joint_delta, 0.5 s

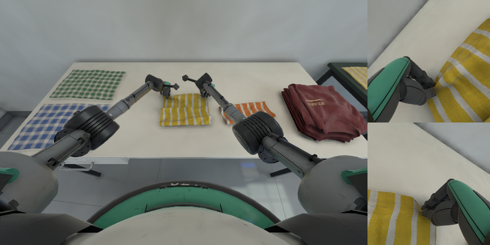R joints 50 -1 -34 40 -9 -57 58, 666 -124 806, 4 -1 -100, 91 -41 4, 0, tips 15 42 124, 21 49 125, 5 48 126, -12 47 121, -28 49 110. L joints 54 9 -53 40 33 -41 18, 665 103 796, 2 0 -100, -98 20 -2, 0, tips 15 -37 125, 21 -50 126, 3 -52 126, -12 -47 122, -28 -49 109. Torso joints 325. Base. Head 0 54. Camera 93 0 1368, 54 0 -84, 0 -100 0

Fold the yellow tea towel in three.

R461536504628516441457500t504533482i497479490m500490494r500500500l500500500 L487565480637494442560500t505463481i497520491m501511494r500499500l500500500
